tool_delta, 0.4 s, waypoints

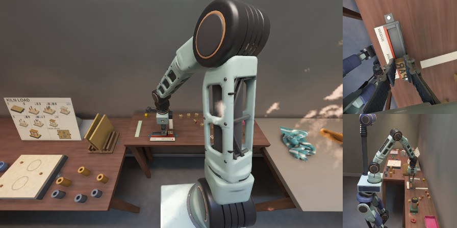R -45 599 415, 0 100 0, 0 0 100, 21. Base. Camera 659, 0 73 68, 100 0 0

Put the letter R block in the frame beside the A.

R494500513500500500479 B500500500
